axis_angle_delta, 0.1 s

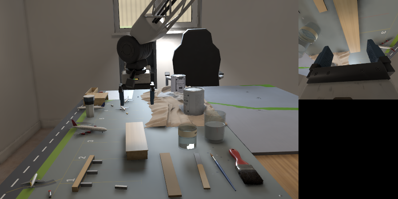R 545 695 185, 11 0 -99, -3 100 0, 94. Camera -396 661 414, 97 -1 -23, -2 -100 -3

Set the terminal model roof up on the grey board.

position: 2.2 0.6 -4.9; rotation: 0.07 -0.96 0.28 5.2
